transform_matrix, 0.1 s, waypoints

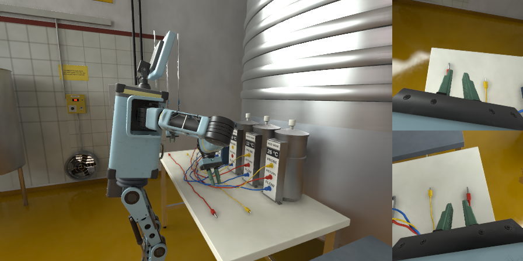R 306 -339 131, 4 -57 -82, -100 -8 0, 24. L 297 520 144, 8 57 -82, 99 -15 0, 24. Base. Camera -92 -1095 546, 35 92 -18, 93 -36 1
right matrix: 0.065 -0.997 0.043 0.306 -0.820 -0.078 -0.567 -0.339 0.569 0.002 -0.823 0.131; gripper: 0.024
left matrix: 0.119 0.989 0.084 0.297 0.810 -0.146 0.567 0.520 0.574 0.001 -0.819 0.144; gripper: 0.024
base: 0.000 0.000 0.000

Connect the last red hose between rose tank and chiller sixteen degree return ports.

right matrix: -0.037 -0.999 -0.030 0.270 -0.818 0.047 -0.573 -0.383 0.574 0.004 -0.819 0.065
left matrix: 0.007 1.000 0.007 0.275 0.817 -0.010 0.576 0.535 0.576 0.002 -0.817 0.064
